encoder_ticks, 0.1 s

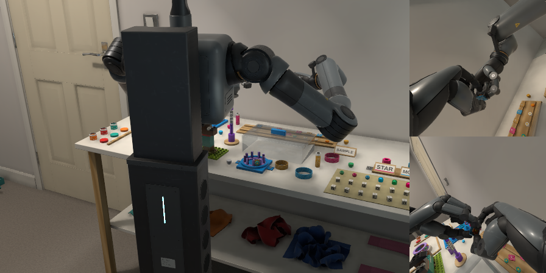R joints -4 53 9 115 111 -60 8, 496 -236 235, -16 84 -52, 95 28 14, 6, tips 17 29 108, 25 60 109, 6 44 66, -13 41 59. L joints 39 16 -65 108 -12 -42 50, 488 -229 254, 47 -47 -74, -43 61 -66, 10, tips 17 -28 124, 25 -65 125, 6 -44 75, -13 -40 67. Torso joints 651. Base. Camera -1179 -463 725, 88 29 -38, 30 -95 -3
2007,2654,2153,3352,3315,1362,2142,6,17,29,108,25,60,109,6,44,66,-13,41,59,2495,2231,1308,3278,1907,1568,2620,10,17,-28,124,25,-65,125,6,-44,75,-13,-40,67,651,0,0,2048

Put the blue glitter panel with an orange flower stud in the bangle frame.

2007,2654,2153,3352,3315,1362,2142,0,18,31,106,25,57,107,6,44,66,-13,41,58,2492,2225,1307,3268,1901,1575,2622,10,17,-28,124,25,-65,125,6,-44,75,-13,-40,66,651,0,0,2048
